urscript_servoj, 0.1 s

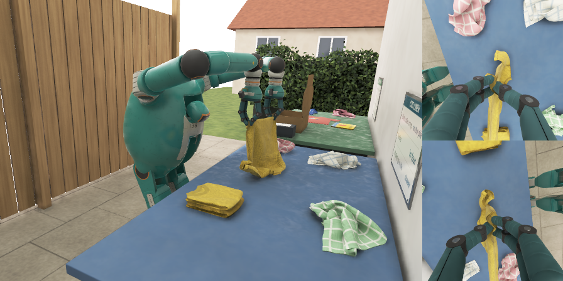R joints 108 50 -75 101 106 -91 -94, 427 -67 1067, 0 0 -100, -98 19 0, 0, tips 0 -7 145, 12 6 146, -12 5 147. L joints 108 59 -81 98 -74 89 50, 467 147 1063, 1 1 -100, 98 -20 1, 0, tips 0 8 146, 12 -5 147, -12 -4 147. Torso joints 478. Base. Camera 794 -1176 1290, -42 87 -26, 89 45 4
servoj([1.8877, 0.8657, -1.3100, 1.7689, 1.8543, -1.5880, -1.6320]) # right
rq_move(255) # right
set_thumb([0.000, -0.007, 0.145]) # right
set_index([0.012, 0.006, 0.146]) # right
set_middle([-0.012, 0.005, 0.147]) # right
servoj([1.8896, 1.0265, -1.4114, 1.7139, -1.2858, 1.5595, 0.8770]) # left
rq_move(255) # left
set_thumb([0.000, 0.008, 0.146]) # left
set_index([0.012, -0.005, 0.147]) # left
set_middle([-0.012, -0.004, 0.147]) # left
set_torso([0.478])
set_base([0.000, 0.000, 0.0000])

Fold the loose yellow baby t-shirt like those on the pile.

servoj([1.9648, 0.8462, -1.3015, 1.6851, 1.9175, -1.6396, -1.6300]) # right
set_thumb([0.000, 0.016, 0.131]) # right
set_index([0.012, -0.011, 0.137]) # right
set_middle([-0.012, -0.013, 0.137]) # right
servoj([1.9435, 1.0171, -1.3883, 1.6181, -1.2473, 1.6427, 0.7905]) # left
set_thumb([0.000, -0.017, 0.131]) # left
set_index([0.012, 0.015, 0.136]) # left
set_middle([-0.012, 0.015, 0.136]) # left
